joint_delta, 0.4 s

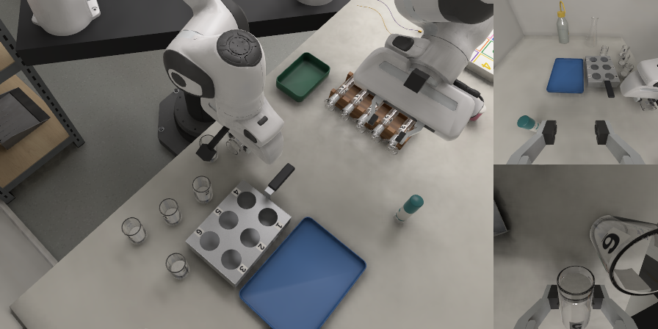R joints 17 42 24 98 -22 45 -75, 592 51 833, 0 0 -100, -81 -58 0, 35. L joints -3 15 2 122 96 43 51, 699 293 991, 57 -67 -47, -76 -65 0, 45. Camera 1028 -18 1589, -44 9 -89, 17 99 1

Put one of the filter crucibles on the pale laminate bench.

R501513498496492492489511
